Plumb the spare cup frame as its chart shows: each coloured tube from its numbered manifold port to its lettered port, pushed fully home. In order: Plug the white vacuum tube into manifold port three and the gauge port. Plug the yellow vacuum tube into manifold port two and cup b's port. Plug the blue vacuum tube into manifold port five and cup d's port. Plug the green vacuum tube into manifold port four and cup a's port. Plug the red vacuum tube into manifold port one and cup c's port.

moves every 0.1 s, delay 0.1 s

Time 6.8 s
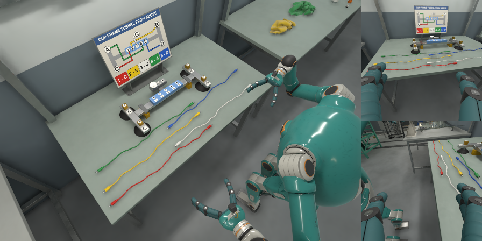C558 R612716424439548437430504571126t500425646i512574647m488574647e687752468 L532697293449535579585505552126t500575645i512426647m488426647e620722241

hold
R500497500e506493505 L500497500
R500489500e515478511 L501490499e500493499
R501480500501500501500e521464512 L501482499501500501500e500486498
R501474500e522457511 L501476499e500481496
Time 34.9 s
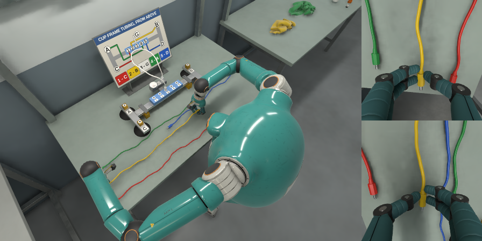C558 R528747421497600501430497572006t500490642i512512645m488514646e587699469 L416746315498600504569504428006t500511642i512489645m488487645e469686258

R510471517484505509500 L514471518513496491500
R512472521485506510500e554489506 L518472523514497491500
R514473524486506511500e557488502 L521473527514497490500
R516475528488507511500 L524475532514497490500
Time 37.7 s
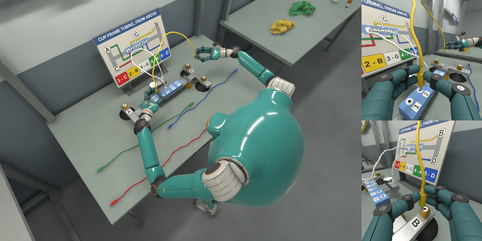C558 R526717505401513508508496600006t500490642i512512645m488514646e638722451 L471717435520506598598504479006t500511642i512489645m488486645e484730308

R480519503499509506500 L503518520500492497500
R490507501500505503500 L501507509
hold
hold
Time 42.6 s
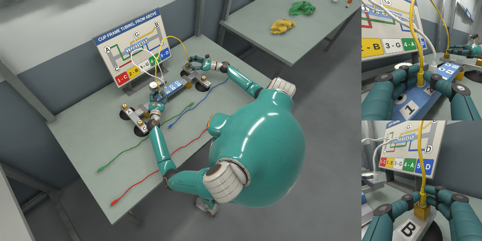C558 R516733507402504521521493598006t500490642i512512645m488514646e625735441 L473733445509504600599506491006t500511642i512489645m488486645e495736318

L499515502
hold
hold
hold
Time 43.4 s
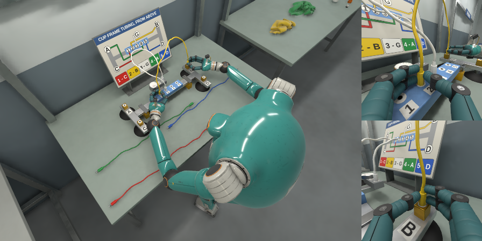C558 R516733507402504521521493597006t500490642i512512645m488514646e625735441 L473733445509503600599506491006t500511642i512489645m488486645e495736318

R499502501499500500500i500481492 L499501502500500500500
R498501501t500515493i500487495m500485494 L499500502t500485493i500513495m500515494
Rt500501500i500499500m500497499 Lt500499500i500501499m500503499
Rt500491503i500507502m500505501 Lt500509503i500493502m500495501
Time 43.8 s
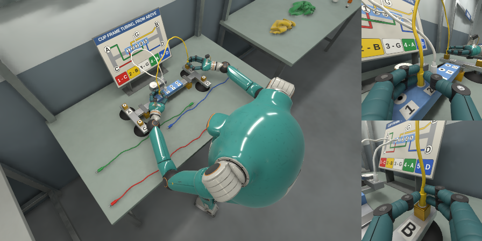C558 R516733507402503521521493598006t500490642i512512645m488514646e626736441 L473733445509503600599506491006t500511642i512489645m488486645e495737317

Rt500489503i500508502m500506501 Lt500510503i500491502m500494501
Rt500489503i500508502m500506501 Lt500510503i500491502m500493502
Rt500495501i500504500m500503500 Lt500505501i500496501m500497501
Rt500499500i500501500 Lt500501500i500499500
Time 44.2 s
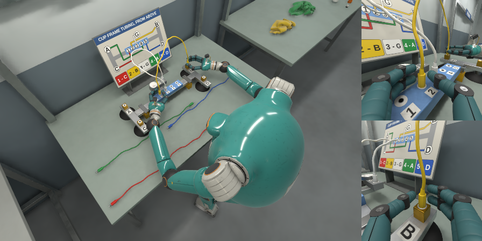C558 R516733507402503521521493598022t500479646i512519647m488519647e625735441 L473732446509503600599507491022t500520646i512481647m488481646e495737317

R502502499 L501502499
R506500499t500501500 L500500494
R512496498 L499496487
R521492495 L498493478
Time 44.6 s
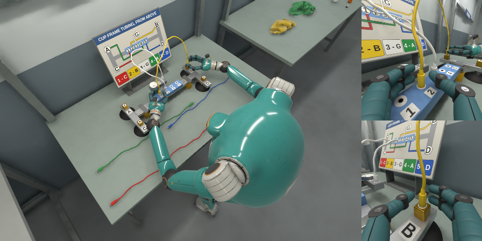C558 R517732507402504521521493598025t500478646i512520647m488520646e626735441 L473732445509503600599507491025t500522646i512480647m488480647e495737316

R527490493500499499500 L498490473
R522492495501494495500 L499490476496501502500
R512495499502490490500 L500492484492501504500e478487480
R508497502503488488500 L499494487491501505500
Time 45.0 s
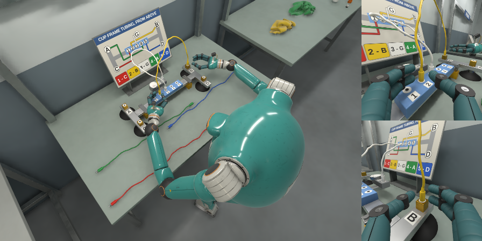C558 R526728505402506518518492598024t500479646i512520647m488520646e636732441 L472727435509506599599508490025t500522646i512480647m488480647e491736306

R507500502503487487500 L499496486491501505500
R508501503504488487500 L499495484491501505500
R508502504504489486500 L498495483490500505500
R508503505505489486500 L498496481490501505500
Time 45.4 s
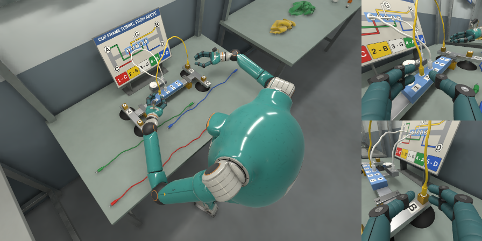C558 R530727506403524501498485599024t500479646i512520647m488520646e638722451 L472725429509520598598514488025t500522646i512480647m488480647e484731300

R509504506505489486500 L498496480490502504500
R509506506505490486500 L498497479490503503500
R509506508505491485500 L497497477490503503500
R510508509505491484500 L497498476489504502500
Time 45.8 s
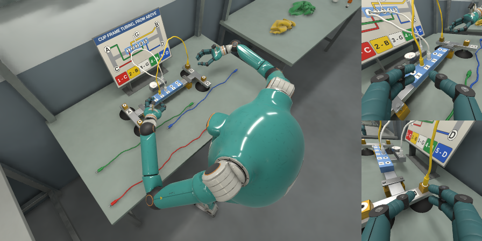C558 R534729508411544489478480596024t500479646i512520647m488520646e637711460 L470723420509535593597518484025t500522646i512480647m488480647e479726294

R511508509504492484500 L498498476489505502500
R511508509504492485500 L498498477488505502500
R511508509505492485500 L498499478487504501500
R511508510505492484500 L498499479487504500500
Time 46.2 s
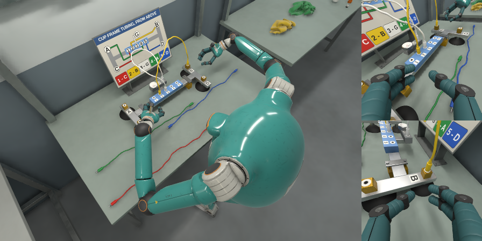C558 R539733511425564482462480590024t500479646i512520647m488520646e632702466 L469722409512550586595519476025t500522646i512480647m488480647e472718288

R511507510505491485500 L498500479486504500500
R511506509505491486500 L498500481485504501500
R512506509506490486500 L499501482485504501500
R512506508506490486500 L500501483484504502500
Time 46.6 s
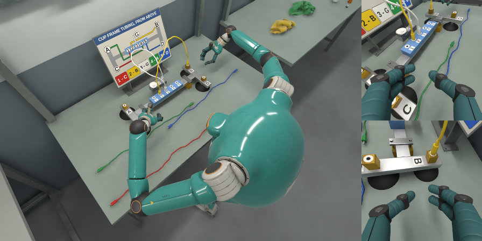C558 R544736516443580479446483583024t500479646i512520647m488520646e625695471 L468722399516567573594513467025t500522646i512480647m488480647e467709286

R512506508506489487500 L500502484483504502500
R512505508507489487500 L500502485483504503500
R512505508507489488500 L501503485483504503500
R513505507506489489500 L501503486483504504500
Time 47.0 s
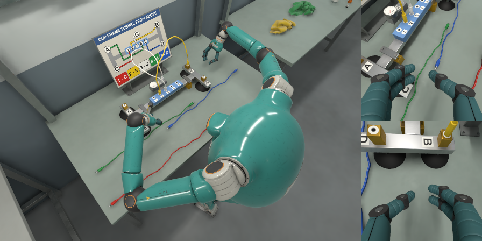C558 R550739519464591480431488571024t500479646i512520647m488520646e619690473 L468723392517583554591508460025t500522646i512480647m488480647e462700289

R514506506505489490500 L501505488483504505500
R513506505504490490500 L503507491483505505500
R511507504503492491500 L504509493484506505500
R506508502502495493500 L503510497488506505500
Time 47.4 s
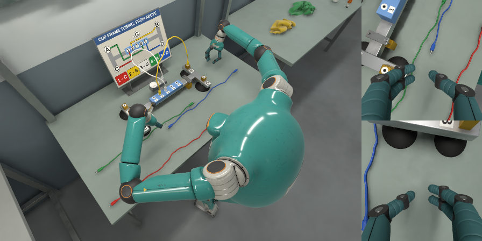C558 R556741522481597483419495558024t500479646i512520647m488520646e615688475 L469725386514594530588502453025t500522646i512480647m488480647e459693296

R502507500500498495500 L502509500492505504500
R501504499 L501505500496503502500
R500502499 L501502500
hold
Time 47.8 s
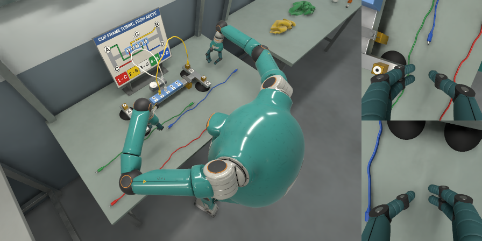C558 R558744523490598483416500554024t500479646i512520647m488520646e612688475 L470729385510598516584501446025t500522646i512480647m488480647e459691302

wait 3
L500501500
R500501500
L501501501
hold
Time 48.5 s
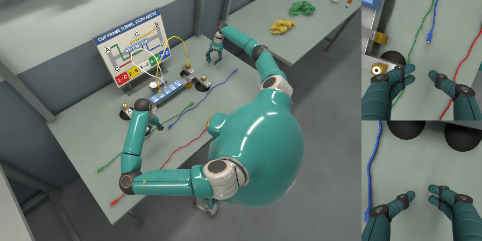C558 R558744523489598483416500554024t500479646i512520647m488520646e612688475 L470729385510598516584501446025t500522646i512480647m488480647e459692302

L500500500
hold
B498500495
B494500481
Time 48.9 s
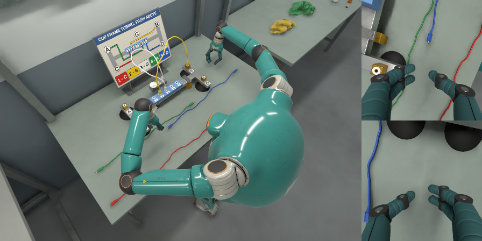C558 R558744523489598483416500554024t500479646i512520647m488520646e612688475 L470729385510598516584501446025t500522646i512480647m488480647e459692302

B489501463
B485502449
B483503445
B485502450
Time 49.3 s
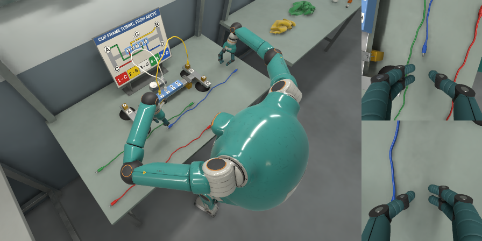C558 R583744520488598485423500564024t500479646i512520647m488520646e628688468 L480729394512598515577500437025t500522646i512480647m488480647e458692311

B489501464
B495501483
hold
hold
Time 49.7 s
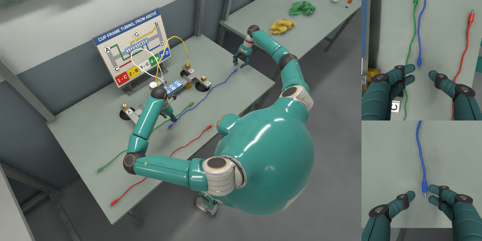C558 R602744516486598486429500571024t500479646i512520647m488520646e645688458 L488729399513598514571501430025t500522646i512480647m488480647e459692321

R499500500
hold
hold
hold
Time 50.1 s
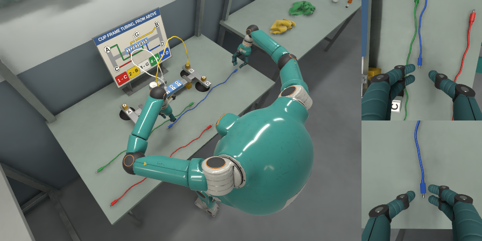C558 R601744516486598486429500570024t500479646i512520647m488520646e645688458 L487729399513598514572501430025t500522646i512480647m488480647e459692321

hold
R498503499502500498500 L501510502498500502500
R497506498504500497500 L503520505497501504500
R497508498505500496500 L503525506496501505500
R497508498505500496500 L503525506496501505500
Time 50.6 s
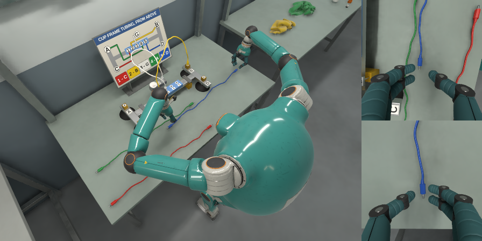C558 R600745516489599489429500570024t500479646i512520647m488520646e646688458 L487733400510599512571501430025t500522646i512480647m488480647e460693323

R496507498505500496500 L503524506497501505500
R497507498505500497500 L503524506497500505500
R496507498505500497500 L503525506496500505500
R497508498505500497500 L503524506496501505500
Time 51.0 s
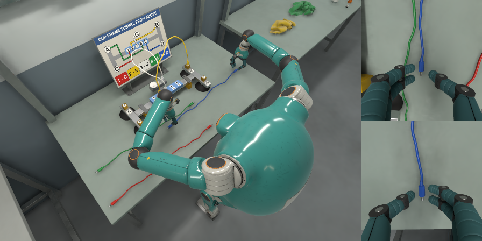C558 R599749515494600497429498570024t500479646i512520647m488520646e648690457 L488744403503600506570502429025t500522646i512480647m488480647e463697328

R498512498505500497500 L502521504497501505500
R500515499504500497500 L501517501498500504500
R499515500 L500515500499500502500
R499513500 L500513500
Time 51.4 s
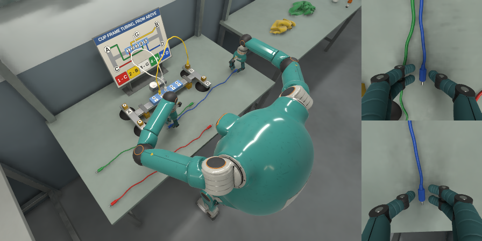C558 R598754514499600504429496570024t500479646i512520647m488520646e649692456 L489753404496600501570503428025t500522646i512480647m488480647e466700333

R500508500 L500508500
L500506499
hold
Lt500500501
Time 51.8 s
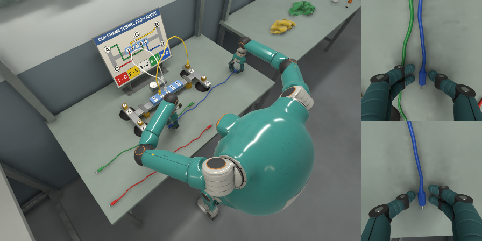C558 R598756514499600504429496570023t500480645i512520647m488520646e648693455 L489755404496600501569503428024t500521645i512480647m488480647e467701333

hold
L500505500i500501500
R499503500t500503501i500495500m500496500 L501504500t500497501i500505500m500505500
R499503500501499500500t500504500m500495500 L501503501t500496501m500506500
Rt500504500i500494500 L500503501500501500500i500505500m500506500
Rt500505500i500494500m500495500 Lt500495500i500505500m500506500
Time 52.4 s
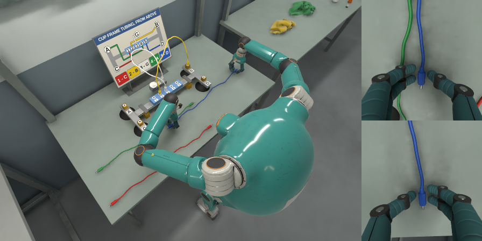C558 R598756514500600504428497570019t500481646i512517647m488517647e648693456 L490755404496600500569503428018t500518645i512483647m488483647e467701333

Ri500494500m500495500 Lt500495500i500505500m500506500
Rt500504500i500494500m500495500 L499504501t500495500i500505500m500506500
Rt500499500i500494500m500499500 Lt500501500i500505500m500501499
Ri500494500 Lt500501500i500506500
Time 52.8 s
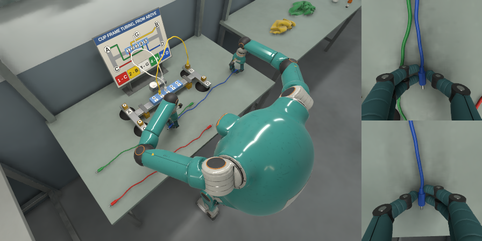C558 R598756514500600504428497569010t500484646i512511647m488513647e648693456 L490755404496600500569503427010t500515646i512488647m488488648e467701333

Rt500507498i500494498m500494498 Lt500494497i500504498m500507497
Rt500519492i500487493m500486494 Lt500482492i500512494m500516494
Rt500529485i500480488m500478489 Lt500472486i500519490m500523490
Rt500530483i500478487m500477488 Lt500470484i500521489m500524488
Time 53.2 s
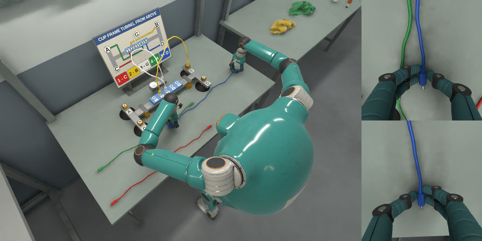C558 R598756514499600505428496569008t500485645i512508647m488511646e648693456 L490755404496600501569503427008t500515645i512491646m488489646e467701333

R500502501 L499502500i500521489
R500498501i500478488 L499499500
R500493501 L499493500
R500484501t500528484 L499484501
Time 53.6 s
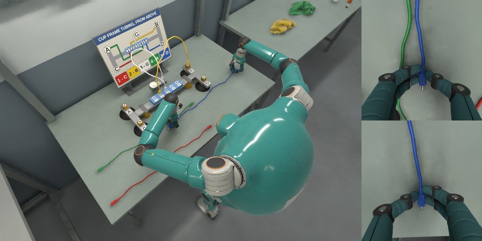C558 R598756514499600504428496569006t500486644i512508646m488511646e648693456 L490755404496600500569503427006t500514645i512491646m488490647e467701333

R500478499499500501500 L500478500501499500500
R501476498495501505500 L500476499505496496500
R501476498492501510500 L499476498510493491500
R501476497491500513500 L499478497513492489500
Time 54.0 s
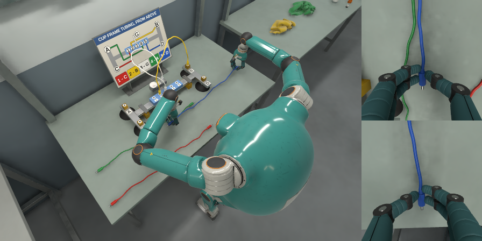C558 R598748514496600502429496570006t500486644i512508646m488511646e650690456 L490747404498600504571504429006t500513644i512491646m488489647e465698332

R501477495491500514500 L499478497514492489500
R502477494491500514500 L500478497514492490500
R502478493491500514500 L500478497514492491500e494501470
R501478491490500514500 L501478497514492491500
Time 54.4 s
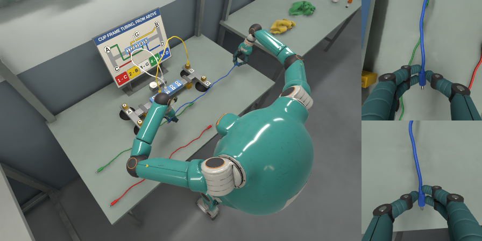C558 R598737512476596489430491571006t500486644i512508646m488511646e653687456 L490736403512596525579506440006t500513644i512491646m488489647e461699319

R501477490490500514500 L501478498515492491500
R500477489490500513500 L502478499516492492500
R498477488490500513500 L503477500516493494500
R494476487490501514500 L506477505517493495500
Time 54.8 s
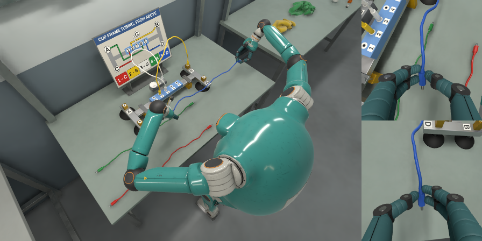C558 R598727507457587475433487573006t500486644i512508646m488511646e655686455 L490726403519586548587508451006t500513644i512491646m488489647e460701306

R488478486489501514500 L509479512517493495500
R478481486488502513500 L513481524517494496500
R468484488488503513500 L516485537517494497500
R461489490488504512500e488512502 L517490545517492496500
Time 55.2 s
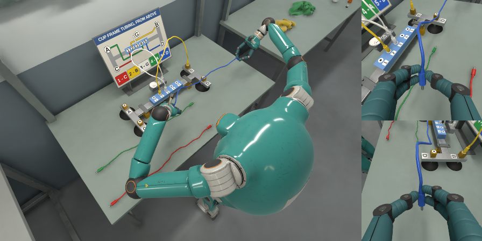C558 R592716501440571464437486576006t500486644i512508646m488511646e655688454 L494716409518569570592513463006t500513644i512491646m488489647e462706302

R458494491488504511500 L515494549516491495500
R459497490489504511500 L511497547515491494500
R462497489490504511500 L505497545516490494500
R465500487490504511500 L501500541516489494500
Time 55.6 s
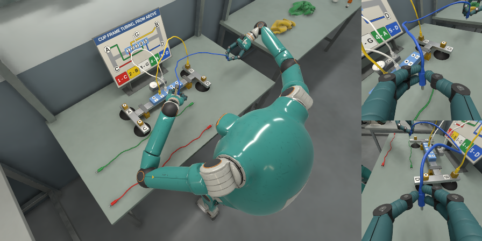C558 R574712496427553456444490582006t500486644i512508646m488511646e649694455 L500712430513550586596514478006t500513644i512491646m488489647e470717316

R466503486490504512500 L499503540515489494500
R465508485490504513500 L496509540515489495500
R464515483489503513500 L495515541516489495500
R463523482488503514500 L494524542516490495500
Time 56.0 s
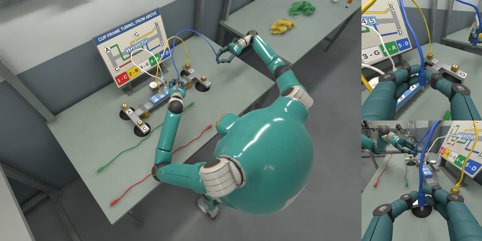C558 R559713490417533454450493586006t500486644i512508646m488511646e644705452 L500713448502528596600508495006t500513644i512491646m488489647e485729325

R464529482488503514500 L494530541515490496500
R471527485491503511500 L496528532512491497500
R481519490494502508500 L499520521508494498500
R491509495497501504500 L499511510
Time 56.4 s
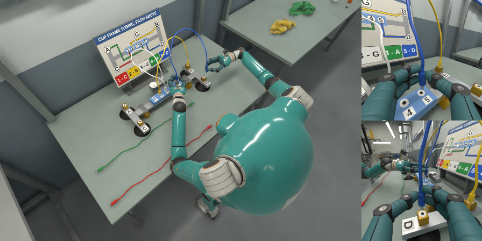C558 R543723482411508454454499589006t500486644i512508646m488511646e635719445 L498722465491507599600501509006t500513644i512491646m488489647e505738334

hold
R500500500500500500500 L500502500500499500500
hold
hold
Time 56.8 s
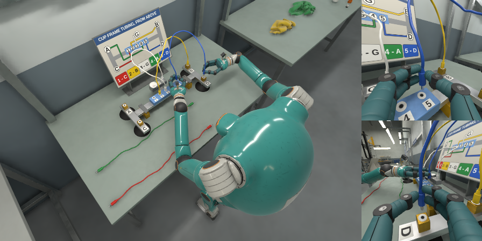C558 R541725481411504455455500589006t500486644i512508646m488511646e633722444 L497725467488504599599500512006t500513644i512491646m488489647e510739336

hold
hold
L500499500
R500499500 L499499500
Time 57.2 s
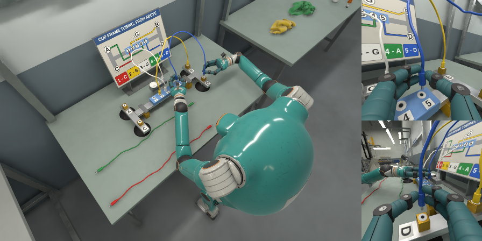C558 R541725481411504455455500589006t500486644i512508646m488511646e633722444 L497725467488504599599500512006t500513644i512491646m488489647e510739336

hold
hold
hold
hold
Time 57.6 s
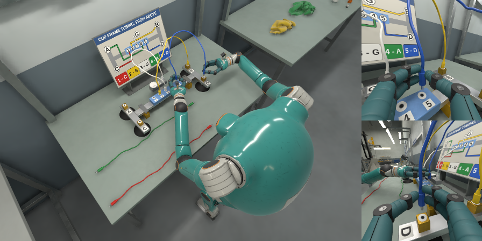C558 R541725481411504455455500589006t500486644i512508646m488511646e633722444 L497725467488504599599500512006t500513644i512491646m488489647e510739336

hold
hold
hold
R501504500 L501503500500500503500
R501507500501500501500 L502506501500500505500
